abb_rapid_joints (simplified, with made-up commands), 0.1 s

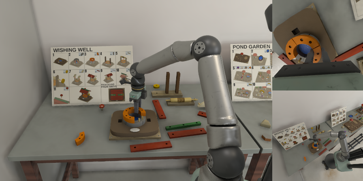R joints 59 33 39 99 -24 57 -16, 493 -260 979, 0 1 -100, 8 -100 -1, 26. Torso joints 518. Camera 71 585 1611, 40 -78 -48, -89 -45 -1
MoveAbsJ [58.8,33.3,39.0,98.6,-23.7,57.0,-15.7], v10, fine, tool0;
g_MoveTo 25.7;
Set_torso [518.4];

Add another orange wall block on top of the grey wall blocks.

g_MoveTo 36.0;
